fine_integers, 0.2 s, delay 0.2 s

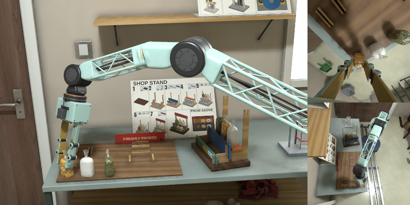R 795 -774 77, 28 11 -95, -35 94 0, 43. Base. Camera 1064 609 743, -41 -86 -31, -90 44 -3
79494,-77394,7720,-5123,27980,810,4332,0,0,0

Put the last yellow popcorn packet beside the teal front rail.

79299,-77558,8421,-5087,28025,672,4049,-5,4,0
